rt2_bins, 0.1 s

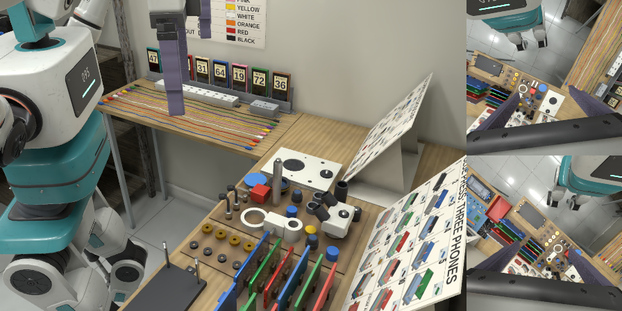R 382 -217 1255, 0 0 -100, 0 100 0, 128. L 424 122 1277, 0 0 -100, 0 100 0, 128. Base. Camera 450 -801 1503, 3 83 -55, 100 -5 -2

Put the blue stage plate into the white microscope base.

0 128 128 128 128 128 128 0 128 128 128 128 128 128 0 149 127 116
